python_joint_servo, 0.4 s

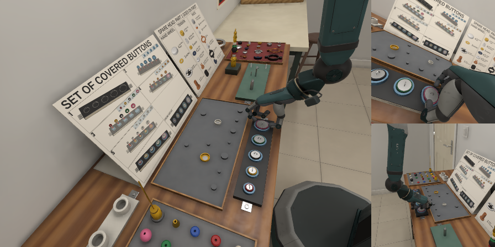R joints -23 51 140 -51 23, 406 177 21, -1 25 -97, 100 9 1, 24, tips 17 20 107, 17 73 107, 6 44 74. Torso joints 725. Camera 253 643 474, 55 -49 -68, -74 -67 -12
arm.servo_j([-0.402, 0.892, 2.442, -0.890, 0.400])
arm.gripper.move(0.024)
arm.move_thumb(0.017, 0.020, 0.107)
arm.move_index(0.017, 0.073, 0.107)
arm.move_middle(0.006, 0.044, 0.074)
torso.move(0.725)

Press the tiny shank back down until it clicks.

arm.servo_j([-0.448, 0.816, 2.462, -0.834, 0.367])
arm.gripper.move(0.015)
arm.move_thumb(0.017, 0.027, 0.106)
arm.move_index(0.017, 0.069, 0.107)
